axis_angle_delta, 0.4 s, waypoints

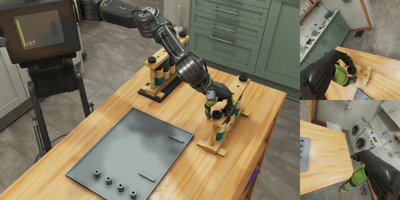R 580 -180 341, 0 0 -100, 100 0 0, 96, tips 15 -12 123, 21 106 124, 4 106 125, -13 107 122, -28 104 102. L 633 491 183, 1 0 -100, -1 -100 0, 43, tips 15 -18 125, 24 -76 125, 6 -76 126, -10 -40 66, -22 -39 60. Base. Camera 1302 27 938, -71 24 -66, 34 94 -2

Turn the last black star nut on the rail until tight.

right position: 0.0 0.0 0.0
left position: -0.1 0.0 0.0; rotation: -0.09 0.12 0.99 0.5; gripper: 3.2; thumb: 0.0 -0.6 0.0; index: -0.1 0.5 0.0; middle: 0.0 0.6 0.0; ring: 0.0 0.0 0.0; little: 0.0 -0.1 0.0
